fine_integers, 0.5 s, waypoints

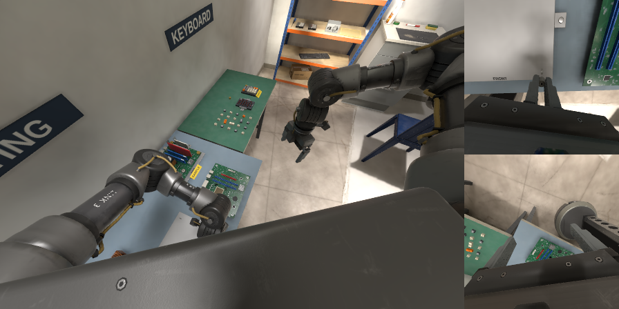R 441 -339 272, 0 0 -100, -99 -13 0, 110. L 199 36 61, 1 0 -100, 64 -77 0, 12. Base. Camera 119 -15 814, 53 -11 -84, -20 -98 0
44105,-33917,27183,23610,-20680,49,11000,19857,3592,6076,-29522,-10694,-94,1202,0,0,0

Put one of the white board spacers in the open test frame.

44110,-33889,27191,23608,-20681,48,11000,19791,3525,5756,-29543,-10703,-79,0,10,0,0
